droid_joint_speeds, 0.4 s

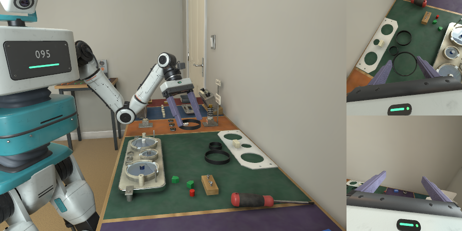R joints 41 54 26 139 -103 83 17, 427 -273 496, 91 41 -7, 42 -90 11, 128. L joints 19 23 18 118 44 -115 155, 472 335 105, 45 -25 -86, -51 -86 -1, 89. Torso joints 336. Base. Camera 737 -504 395, -35 89 -29, 93 36 -3

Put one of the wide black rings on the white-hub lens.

[0.00, 0.00, 0.00, 0.00, 0.00, 0.00, 0.00, 0.00, -0.42, 0.41, -0.14, 0.44, 0.91, 0.16, -0.05, 0.35, 0.000, 0.000, 0.000, 0.000]
